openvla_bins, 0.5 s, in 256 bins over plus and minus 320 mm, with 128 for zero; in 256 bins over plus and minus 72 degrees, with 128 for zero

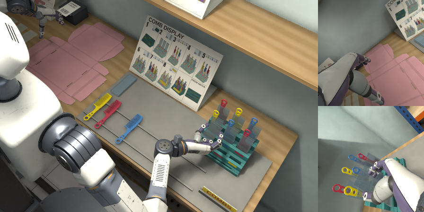R 215 98 1293, 58 -65 50, 79 59 -15, 46, tips 15 15 124, 24 76 125, 6 76 125, -10 43 56, -22 42 50. L -467 -335 1422, -4 58 81, -61 63 -48, 96, tips 15 12 123, 21 -106 124, 4 -106 125, -13 -107 122, -28 -104 102. Camera 1272, 4 -58 -81

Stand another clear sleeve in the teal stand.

129 128 129 130 127 132 85 128 128 128 128 128 128 128 128 128 128 128 128 128 128 128 128 128 128 128 128 128 255 128 128 128 128 128 128 128 128 128 128 128 128 128 128 128
